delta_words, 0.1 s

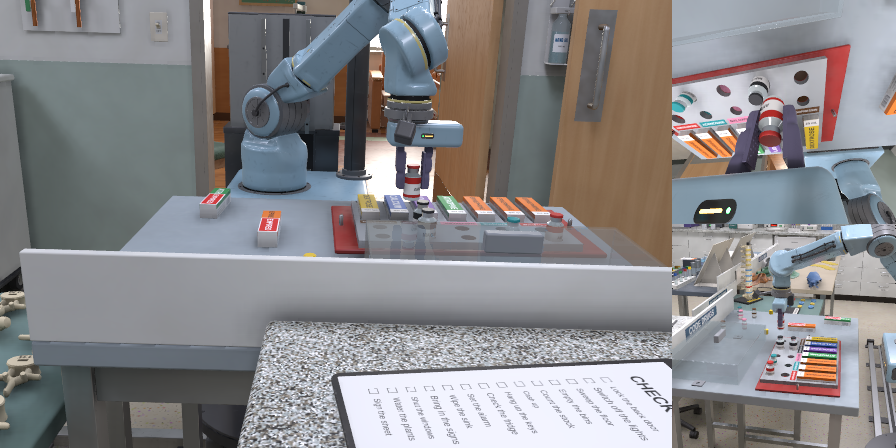R 107 219 928, 0 100 0, -100 0 -7, 24. Base. Camera 1189, 1 30 95, 100 -3 0

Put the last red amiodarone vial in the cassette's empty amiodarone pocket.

R right 52 away 12 tipaway 0 close 2 B500500500
